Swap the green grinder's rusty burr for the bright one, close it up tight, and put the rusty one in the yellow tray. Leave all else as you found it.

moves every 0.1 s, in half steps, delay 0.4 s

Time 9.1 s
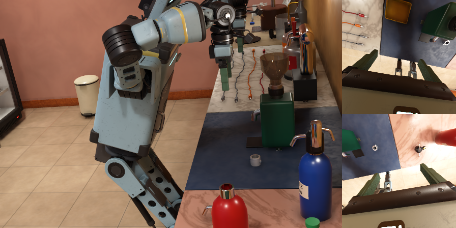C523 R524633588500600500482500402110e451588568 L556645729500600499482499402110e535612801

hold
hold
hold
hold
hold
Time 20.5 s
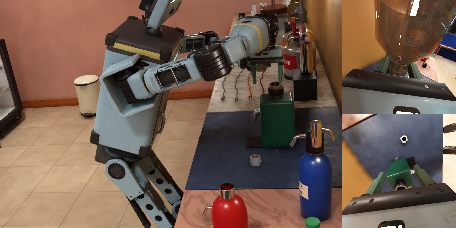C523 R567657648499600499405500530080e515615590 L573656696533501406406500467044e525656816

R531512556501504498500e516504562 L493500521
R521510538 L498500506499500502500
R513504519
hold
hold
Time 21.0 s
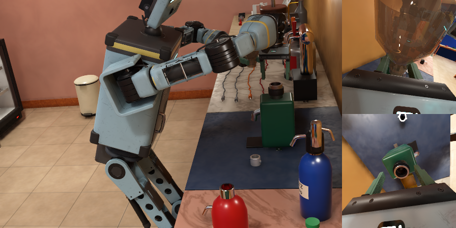C523 R578662669500600500406500535080e525617612 L567656713533500405405500467044e509644829

hold
hold
R494518500502502501500
R490538499
R490550499
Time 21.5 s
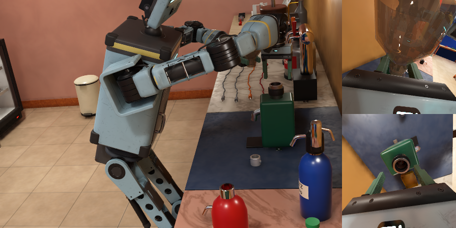C523 R581663672500600500407500536080e527618618 L567656713533500405405499467044e508643829

R494550500 L500500500
R497544501500502500500
R499534502
R500518500
hold
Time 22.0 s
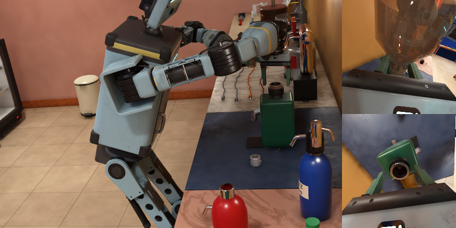C523 R579671672500600501407500537080e527621615 L567656713533500405405499467044e508643829

hold
R498500499
hold
R500500500
R500500500500500500460
R500500500500500500460
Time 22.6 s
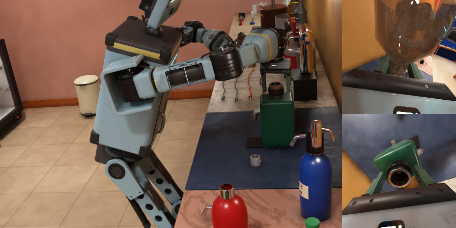C523 R579677672500600501407500537080e528625614 L567656713533500405405499467044e508643829

R500500500500500500460
R500500500500500500460
R502500501500494500490
R502500501500466500490
R502500501501436498490
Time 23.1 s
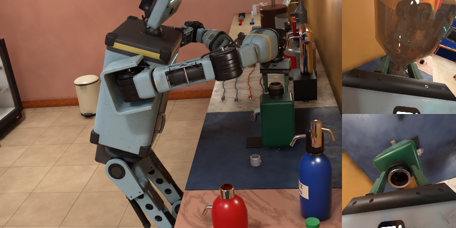C523 R579677672500600501407500537059e527625614 L567656713533500405405499467044e508643829

R502500501501422498500
R502500501501420498500
R502500501501420498500
R502500501503420499500
R502500501503420499500
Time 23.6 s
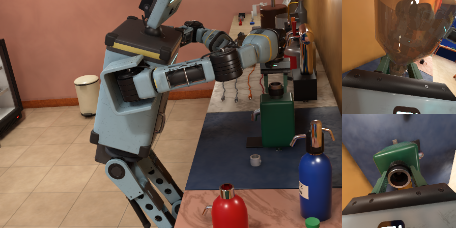C523 R579677672499600500401499514058e528626614 L567656713533500405405499467044e508643829

R502500501503418499500
R502500501503420499500
R502500501504420499500
R502500501504420499500
R503500499503420499500
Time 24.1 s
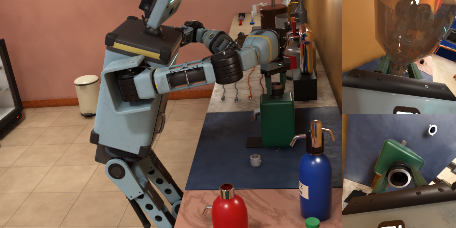C523 R579677672499600499418499442058e528629615 L567656713533500405405499467044e508643829

R503500499503418499500
R502500501503418499500
R500500500503420499500
R503500499503420499500
R503500499503418499500
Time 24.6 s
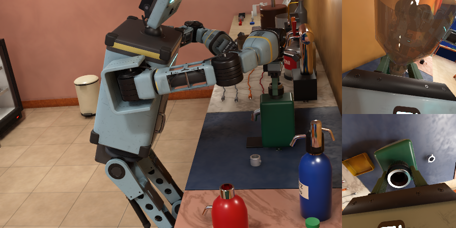C523 R579677672499600498480498402058e528631616 L567656713533500405405499467044e508643829

R503500499503420499500
R502500501503420499500
R502500501504420499500
R502500501504420499500
R502500501503420499500
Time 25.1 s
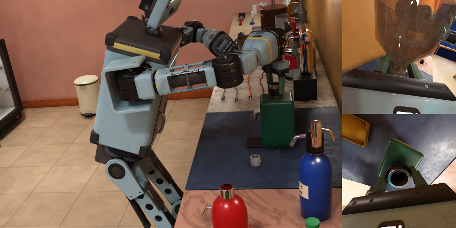C523 R579677672500600497553497415058e529632615 L567656713533500405405499467044e508643829

R502500501503418499500
R502500501503418499500
R502500501503420499500
R502500501503420499500
R502500501503420499500
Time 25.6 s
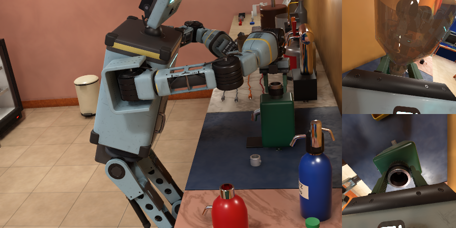C523 R579676672502600498597498474058e529634615 L567656713533500405405499467044e508643829

R502500501503420499500
R502500501503420499500
R500500500503418499500
R500500500503418499500
R500500500503420499500
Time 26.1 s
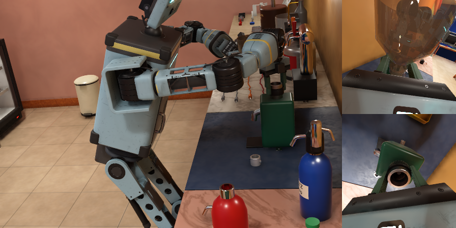C523 R579676672502600499588498548058e529635614 L567656713533500405405499467044e508643829

R500500500503420499500
R500498500503420499500
R500498500503418499500
R500498500502420501500
R500498500502420501500
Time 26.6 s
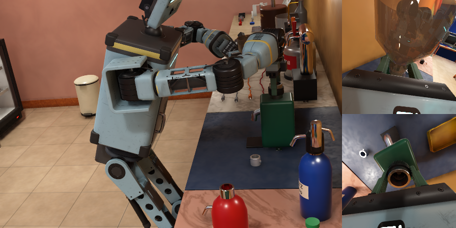C523 R579676672502600500531499595058e529636614 L567656713533500405405499467044e508643829

R500498500502430501500
R500500500502460501500
R500500500502486501500
hold
hold
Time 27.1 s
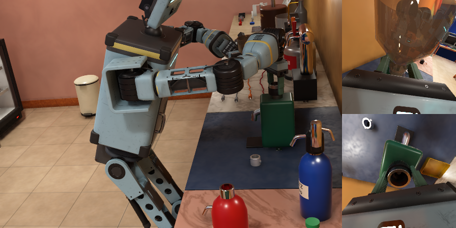C523 R579676672501600500458500591058e529637614 L567656713533500405405499467044e508643829

R500500500502500501510
R500500500502500501509
hold
hold
R500500500502514501500
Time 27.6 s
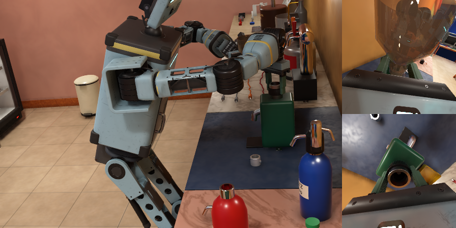C523 R579676672501600500442500581058e529637615 L567656713533500405405499467044e508643829

R500500500502554501500
R498500499499592502500e501496498
R498500499499608504500
R500500500499608502500
R500500500499610502500
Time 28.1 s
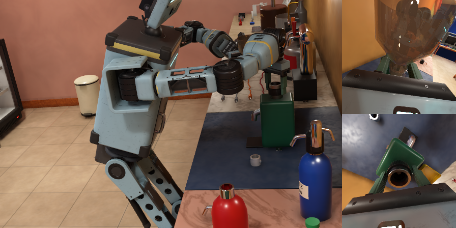C523 R579676672501600501445499584067e529637614 L567656713533500405405499467044e508643829

R500500500499610504500e499498502
R500500500499608504500
R500500500499608502500
R500502500499610502500e500500500
R500502500499610502500
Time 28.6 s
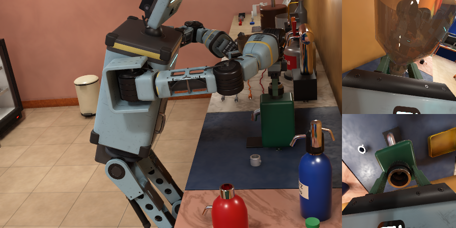C523 R579676672501600501536498593067e529638614 L567656713533500405405499467044e508643829

R500500500499610502500
R500502500499610504500
R500500500499610504500e500498500
R500500500499608502500
R500498500499610502500
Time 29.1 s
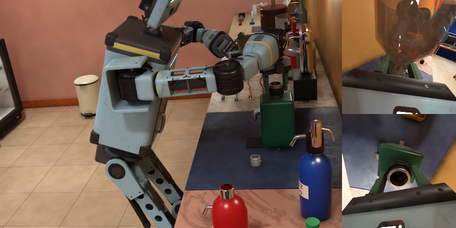C523 R579676672501600501598499518067e529637614 L567656713533500405405499467044e508643829

R500500500499610502500
R500502500499608502500e498500499
R500500500499608502500
R500498500499610502500
R498502499501610503500
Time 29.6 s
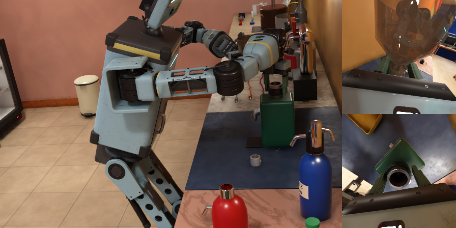C523 R579676672501600501567500425067e529638614 L567656713533500405405499467044e508643829

R500500500499610502500e501500498
R500502500499596502500
R500500500499554502500
R500498500500518500500
hold
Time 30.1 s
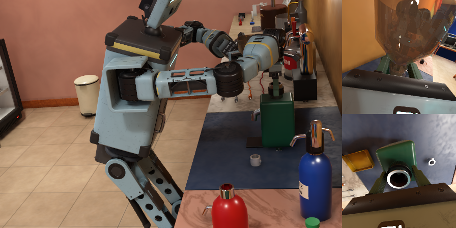C523 R579676672501600501471502404067e529639615 L567657713533500405405499467044e508643829

R500500500500500500460
R500500500500500500460
R500500500500498500460
R500500500500498500490
R500500500500486500490
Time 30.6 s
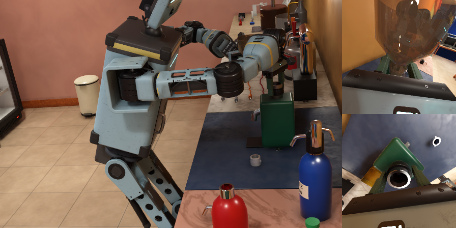C523 R579677672501600501432501427067e529639615 L567656713533500405405499467044e508643829

R500500500501446498490
R500500500501408498500
R500500500501394496500e499494497
R500500500503390497500
R500500500503390497500
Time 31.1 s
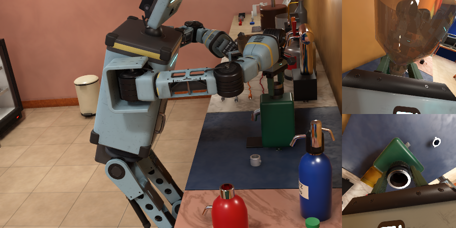C523 R579677672501600501435501424059e529639615 L567656713533500405405499467044e508643829

R500500500503390497500
R500500500503390497500e499496491
R500500500503390497500
R500500500503390499500
R501498498503390499500
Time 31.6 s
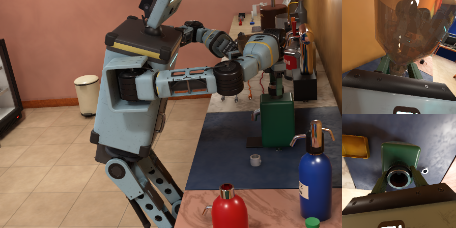C523 R579677672500600500524500403059e529638615 L567656713533500405405499467044e508643829

R501498498503390499500e497496495
R501498498503390497500
R501498498501392496500
R501498498501390496500
R501498498502390494500e499494496
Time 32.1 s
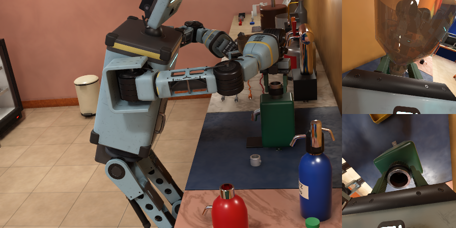C523 R579676672500600501596500471059e529638615 L567656713533500405405499467044e508643829

R501498498502390494500
R501498498504390495500
R503498499504392495500
R502498501504390495500e497496491
R502498501506390495500
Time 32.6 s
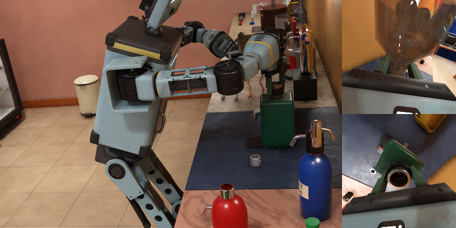C523 R579676672499600501574500567059e529637615 L567656713533500405405499467044e508643829

R502498501505390497500
R500498500505404497500
R500498500504444499500
hold
R500498500504498501500
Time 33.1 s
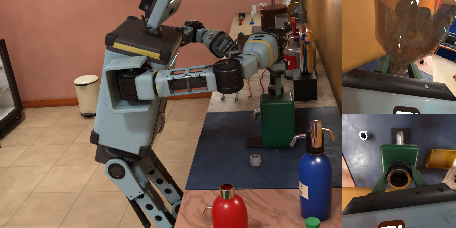C523 R579676672500600499481501598059e529636615 L567656713533500405405499467044e508643829

hold
R500498500504500501510
R500498500504500501508
hold
hold
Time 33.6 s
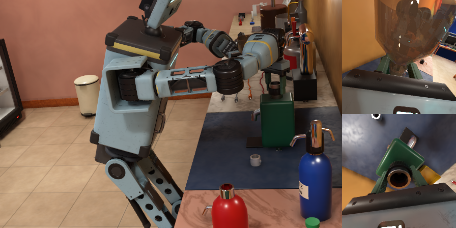C523 R579676672501600500440501580059e529637615 L567656713533500405405499467044e508643829

R500502500502514501500
R500500500499556502500e500496500
R500500500499592502500
R499500502499606502500
R500500500499610502500e500500500
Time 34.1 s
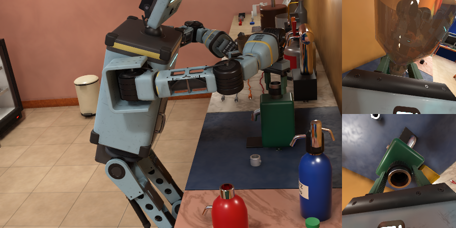C523 R579676672501600501441500581067e529637614 L567656713533500405405499467044e508643829

R500500500499610502500
R500500500499610502500
R500500500501610503500e500500500
R500500500501610503500
R500500500499610504500
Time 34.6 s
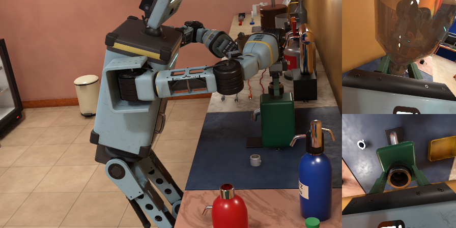C523 R579676672501600501524499597067e529637614 L567656713533500405405499467044e508643829

R498502499499610504500e501500503
R500500500499610502500
R500498500499610502500
R500500500499608504500
R500500500499608504500e500498500
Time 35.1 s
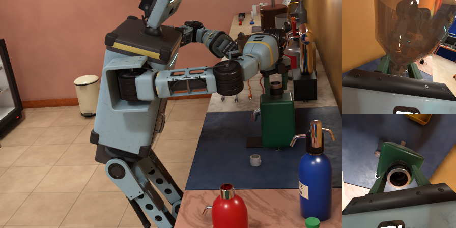C523 R579676672500600501596499529067e529638614 L567657713533500405405499467044e508643829

R500500500499610502500
R500498500499610502500
R500500500499610502500e498500499
R500502500499610502500
R500500500499610502500
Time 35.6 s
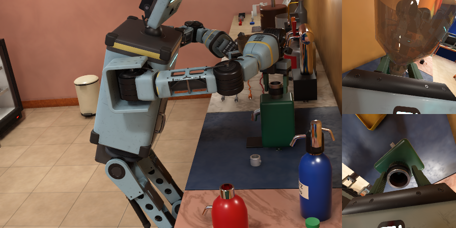C523 R579676672500600501575500434067e529638615 L567657713533500405405499467044e508643829

R498500499501610503500
R500498500499610502500e499500497
R500500500499596502500
R500500500499554502500
R500500500500518500500
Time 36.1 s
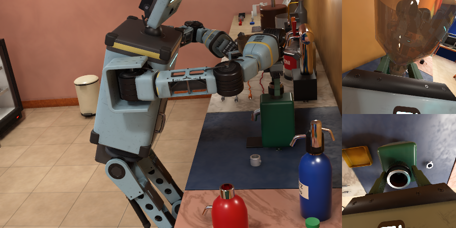C523 R579676672501600501482501402067e529639615 L567657713533500405405499467044e508643829

hold
R500500500500500500460
R500500500500498500460
R500500500500498500460
R500500500500500500490
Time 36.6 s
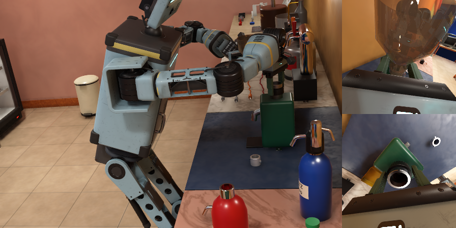C523 R579676672501600501432501426067e529639615 L567656713533500405405499467044e508643829

R500500500500486500490
R500500500501446498490
R500500500501408498500
R500500500501392496500e499492496
R500500500501390496500
